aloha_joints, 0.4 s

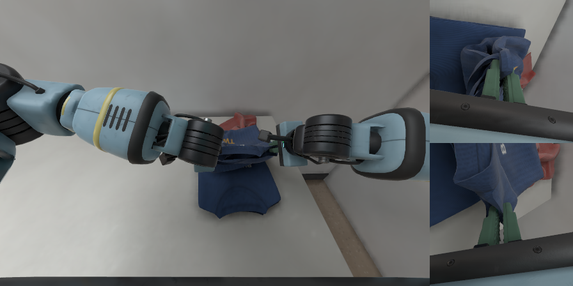R joints 114 52 -90 129 -128 79 -13, 515 -189 966, 61 6 -79, 79 6 62, 7. L joints 128 18 -103 117 58 -87 18, 500 34 966, 61 5 -79, 78 6 62, 7. Torso joints 409. Base. Head 0 46. Camera 193 0 1316, 70 0 -72, 0 -100 0
[2.234, 0.306, -1.801, 2.050, 1.021, -1.514, 0.318, 0.06, 1.994, 0.906, -1.563, 2.258, -2.242, 1.375, -0.235, 0.07, 0.409, 0.000, 0.000, 0.000, 0.001, 0.798]

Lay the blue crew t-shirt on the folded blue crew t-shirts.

[2.218, 0.303, -1.799, 2.072, 1.033, -1.523, 0.335, 0.04, 1.982, 0.916, -1.567, 2.287, -2.227, 1.395, -0.221, 0.04, 0.409, 0.000, 0.000, 0.000, 0.001, 0.799]
